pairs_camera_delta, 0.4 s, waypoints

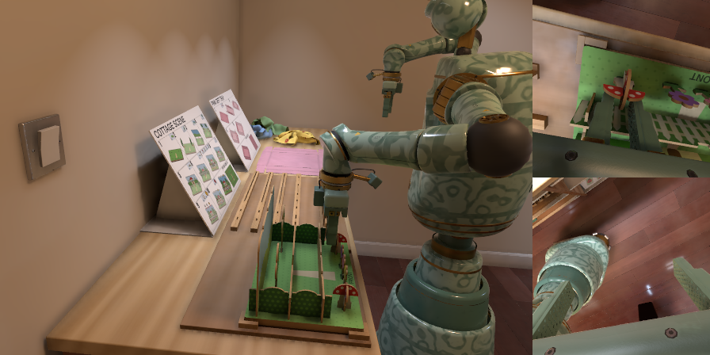R 477 -259 1523, -3 95 32, 39 -29 88, 110. L 145 132 861, -3 95 32, -11 31 -94, 17. Base. Camera 461, 3 -95 -32

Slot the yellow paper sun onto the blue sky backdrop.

R: position x=+0 y=+0 z=+0 | L: position x=+2 y=-42 z=-6 rotation rx=+0.0 ry=+1.6 rz=+0.7 grip=+6 | base forward=+0 left=+0 turn_left=+0.0
